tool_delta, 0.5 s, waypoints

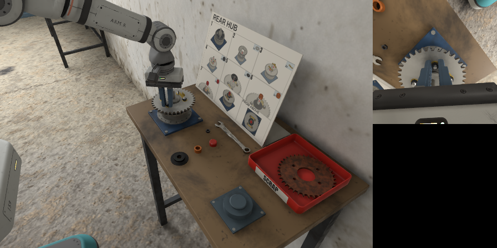R -85 508 710, 0 100 0, -99 0 17, 12. Base. Camera 605, -3 65 76, 100 4 0

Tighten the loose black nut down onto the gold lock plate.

R498497500499499411515 B500500500
